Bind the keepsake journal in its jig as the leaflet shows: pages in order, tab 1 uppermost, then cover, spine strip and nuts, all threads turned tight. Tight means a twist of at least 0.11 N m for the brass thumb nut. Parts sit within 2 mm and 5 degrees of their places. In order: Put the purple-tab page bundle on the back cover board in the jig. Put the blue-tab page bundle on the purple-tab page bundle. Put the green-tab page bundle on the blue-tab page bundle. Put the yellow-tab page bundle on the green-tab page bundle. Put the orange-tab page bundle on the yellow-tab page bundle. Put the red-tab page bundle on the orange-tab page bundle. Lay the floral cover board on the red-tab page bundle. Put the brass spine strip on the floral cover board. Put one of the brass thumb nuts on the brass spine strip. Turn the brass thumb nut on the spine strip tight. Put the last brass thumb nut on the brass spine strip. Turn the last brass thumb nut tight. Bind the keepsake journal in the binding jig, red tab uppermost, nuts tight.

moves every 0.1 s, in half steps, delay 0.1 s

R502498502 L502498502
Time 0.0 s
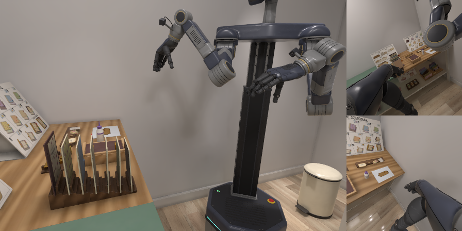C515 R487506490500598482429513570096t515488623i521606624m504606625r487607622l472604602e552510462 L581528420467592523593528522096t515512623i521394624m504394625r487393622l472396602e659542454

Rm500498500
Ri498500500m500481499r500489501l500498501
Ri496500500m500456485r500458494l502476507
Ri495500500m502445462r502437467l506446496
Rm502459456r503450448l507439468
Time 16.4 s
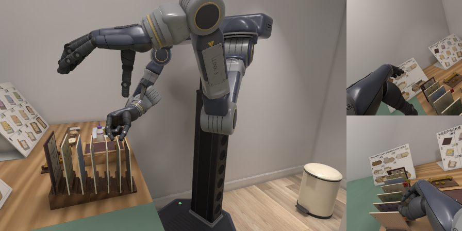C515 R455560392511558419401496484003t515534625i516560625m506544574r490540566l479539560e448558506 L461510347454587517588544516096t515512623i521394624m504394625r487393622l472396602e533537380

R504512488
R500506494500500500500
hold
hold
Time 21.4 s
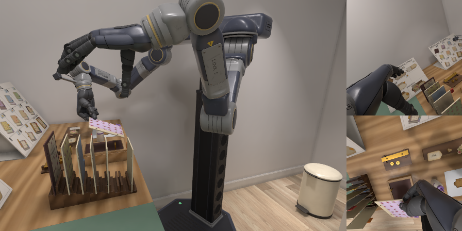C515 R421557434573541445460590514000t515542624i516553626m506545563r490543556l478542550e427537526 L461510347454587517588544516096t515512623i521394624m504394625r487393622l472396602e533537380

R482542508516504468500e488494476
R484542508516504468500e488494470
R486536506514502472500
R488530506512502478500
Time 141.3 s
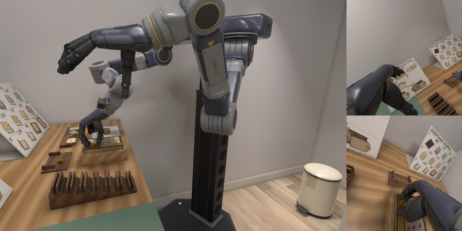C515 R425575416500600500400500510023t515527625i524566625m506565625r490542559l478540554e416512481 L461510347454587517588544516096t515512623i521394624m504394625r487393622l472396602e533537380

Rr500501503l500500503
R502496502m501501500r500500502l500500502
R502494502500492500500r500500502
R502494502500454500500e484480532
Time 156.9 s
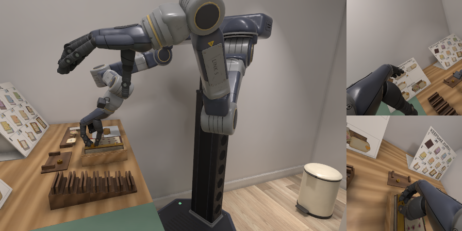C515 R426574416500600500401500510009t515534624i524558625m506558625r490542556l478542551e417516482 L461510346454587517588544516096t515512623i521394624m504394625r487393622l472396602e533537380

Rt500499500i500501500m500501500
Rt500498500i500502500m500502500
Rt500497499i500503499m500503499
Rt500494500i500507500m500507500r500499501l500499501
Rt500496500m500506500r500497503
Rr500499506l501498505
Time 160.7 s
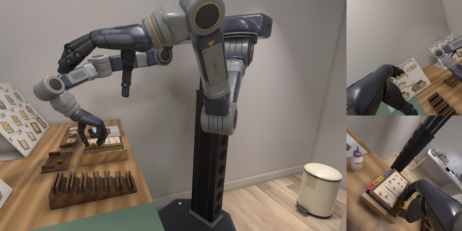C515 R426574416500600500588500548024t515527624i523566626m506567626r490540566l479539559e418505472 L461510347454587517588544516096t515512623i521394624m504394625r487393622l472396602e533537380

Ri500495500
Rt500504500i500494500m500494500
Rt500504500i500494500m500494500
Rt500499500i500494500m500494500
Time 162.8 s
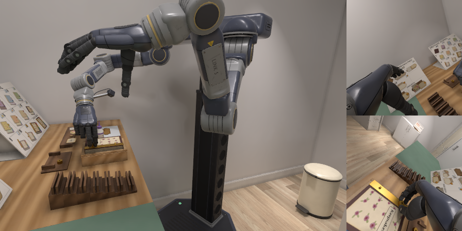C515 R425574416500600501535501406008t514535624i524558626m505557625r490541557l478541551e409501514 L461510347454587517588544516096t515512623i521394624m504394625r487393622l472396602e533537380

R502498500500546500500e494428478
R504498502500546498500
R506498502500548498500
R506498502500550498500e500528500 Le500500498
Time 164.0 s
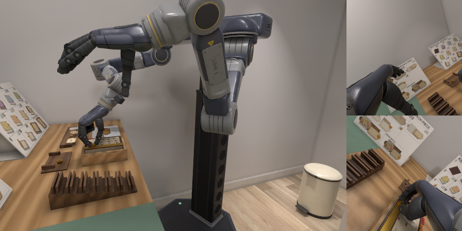C515 R425574416500600500409500459008t514535624i524558626m505556625r490542556l478541551e412511496 L461510347454587517588544516096t515512623i521394624m504394625r487393622l472396602e533537380

R502500504502570500500t504516495i498489495m501494497r500501499
R502500504502526500500
hold
hold
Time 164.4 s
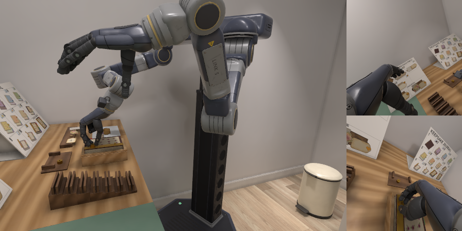C515 R425574416500600499400500509008t514534624i524558626m506556625r490542556l478541551e417518483 L461510346454587517588544516096t515512623i521394624m504394625r487393622l472396602e533537380

Rt502511497i498492497m500496498
Rt500504499i499497499m500498499
Rt500499500i500501500m500501500
Rt500498500i500502500m500502500
Rt500497500i500503500m500503500
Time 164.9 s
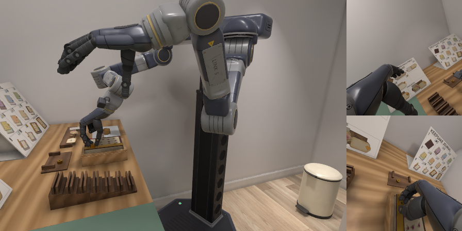C515 R425574416500600500400500509010t515533624i525559626m506557625r490543556l478541551e417518483 L461510346454587517588544516096t515512623i521394624m504394625r487393622l472396602e533537380

Rt500496500i500503500m500504500
Rt500495500i499506500m500509500r500499502l500499501
Rt500497500i499504500m500506500r500498506l500498505
Rr500499504l500499504
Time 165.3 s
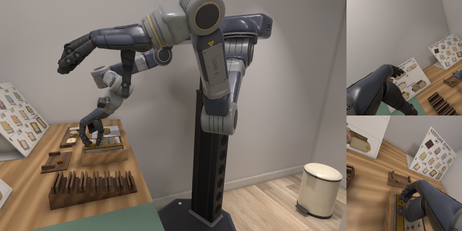C515 R425574416500600500400500509017t515529624i525563626m506561625r490543556l478541551e417518483 L461510347454587517588544516096t515512623i521394624m504394625r487393622l472396602e533537380

Rr500499507l501499506
R502498502500496500500
R500498500500460500500r500499505l501499504e482478530
R500498500500416500500r500500502l500500502
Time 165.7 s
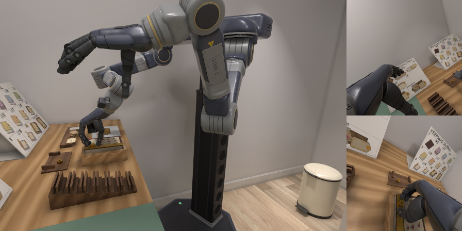C515 R426574416500600500400500508024t515527624i524566626m506566625r490540564l479539557e417518483 L461510347454587517588544516096t515512623i521394624m504394625r487393622l472396602e533537380

R500498504500394500500e463452594
R500498506500390500500
R502498504500390500500e479446594
R502498502498392500500e485432578
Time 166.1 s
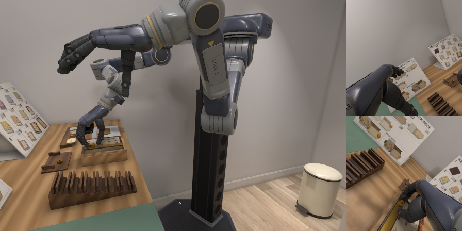C515 R425574416500600501419501441024t515527624i524566626m506566625r490540566l479539559e410508500 L461510347453587517588544516096t515512623i521394624m504394625r487393622l472396602e533537380

R502498502498410500500
R500496500498432500500
R502496500498442500500e498434498 Le500498500
R500498502498446500500
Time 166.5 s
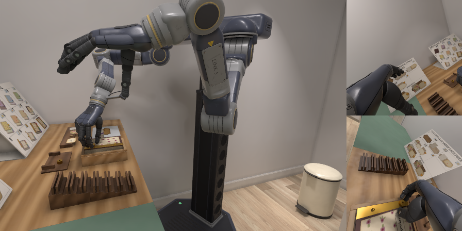C515 R426574417500600501474501403024t515527624i524566626m506566625r490540566l479539559e408495511 L461510347454587517588544516096t515512623i521394624m504394625r487393622l472396602e533537379

R498498500498452500500e500456488
R496498498498456500500e500516506 Le502496502
R500498500500456500500e500568524 Le494502500
R502500504500454500500
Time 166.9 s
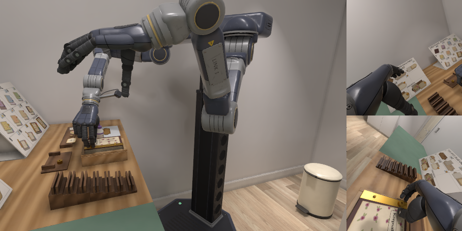C515 R425574416500600500511500401024t515527624i524566626m506566625r490540566l479539559e408487510 L461510346453587517588544516096t515512623i521394624m504394625r487393622l472396602e533537380

R502498504500450500500
R500498502500436502500
R504500500500420502500e506552460
R504500500500408500500
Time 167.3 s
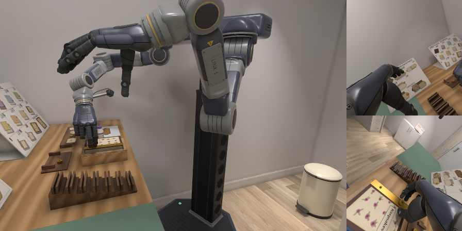C515 R425574417500600500549500413024t515527624i524566626m506566625r490540566l479539559e409503512 L461510347454587517588544516096t515512623i521394624m504394625r487393622l472396602e533537380

R502500500502398500500e509518406
R502500500502392502500e513498388
R502500500500390502500
R504500500500390502500e531484376
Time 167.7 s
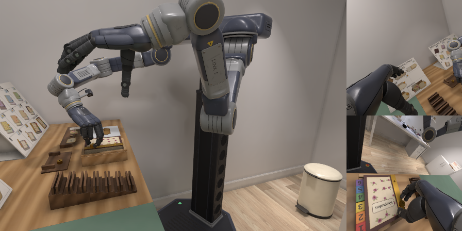C515 R425574416500600500595500470024t515527624i524566626m506566625r490540566l479539559e411507494 L461510347454587517588544516096t515512623i521394624m504394625r487393622l472396602e533537380

R504500502500390502500
R500496502502414502500
R500498502502458504500
hold
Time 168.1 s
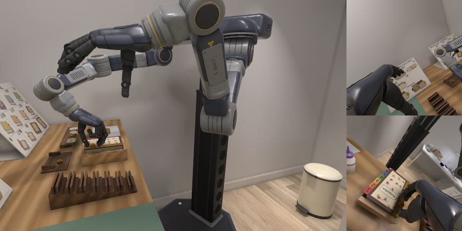C515 R426574416502600500590499543024t515527624i524566626m506566625r490540566l479539559e418505473 L461510346454587517588544516096t515512623i521394624m504394625r487393622l472396602e533538380

hold
hold
R500498502500500500500
Rt500504500i500495500m500496500
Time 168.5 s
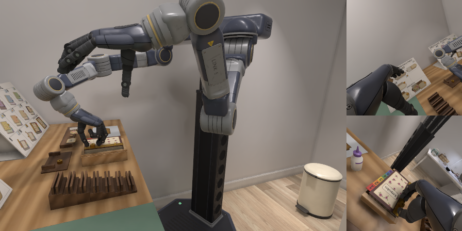C515 R425574416500600500588500548024t515527624i524566626m506566625r490540566l479539559e418504471 L461510347454587517588544516096t515512623i521394624m504394625r487393622l472396602e533538380

Rt500505500i500494500m500495500
Ri500494500m500495500
Rt500504500i500494500m500495500
Rt500499500i500494500m500495500
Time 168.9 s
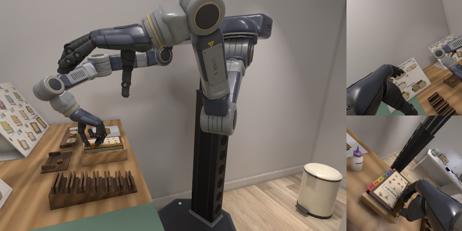C515 R425574416500600500588500548015t515531624i524560626m506562625r490540566l479539559e418504471 L461510346454587517588544516096t515512623i521394624m504394625r487393622l472396602e533538380

Ri500494500m500495500
Rt500503499i500498499m500499499
Rt501511497i499497498m500497498r500500499l500500499
Rt502517495i498495497m500495497r500500497l501500497
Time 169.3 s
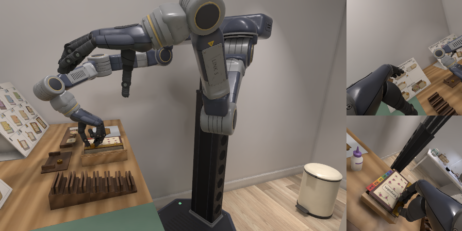C515 R426574416500600500588500548012t515530625i524556626m506558626r490540566l479539559e418504471 L461510347453587517588544516096t515512623i521394624m504394625r487393622l472396602e533538380

Rt502519494i498492497m499492496
R504498502500508500500t502517495r500500497l501501497
R504500502500546500500r500500497l501500498e484504534
R502500502500586500500l500500498
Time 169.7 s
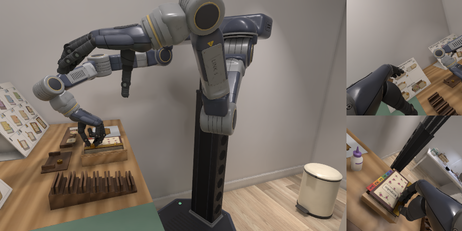C515 R425574416500600500589500546008t515534624i524555625m506558625r490540563l479539556e418504472 L461510346454587517588544516096t515512623i521394624m504394625r487393622l472396602e533538380

R500500504500606500500t501516495r500500497l500500498e465516602
R500500504498610498500
R500500502498610498500t501514495r500501497l500501498e479506612
R500502502498610500500t501507498i499496499m500494498
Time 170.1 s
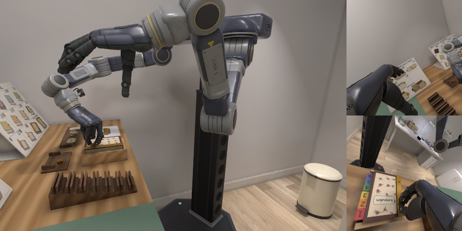C515 R426574416500600501597500475006t514536624i524555625m506558625r490540559l479540554e411507492 L461510347453587517588544516096t515512623i521394624m504394625r487393622l472396602e533538380

R498504502498600500500m500496498l500501499e493486586
R496502502498590500500t502504499m500495498r499501500e493460556
R496504502500576500500t502506498i499498499
R498504502500556500500t502507498i499497499m500494498e496448510
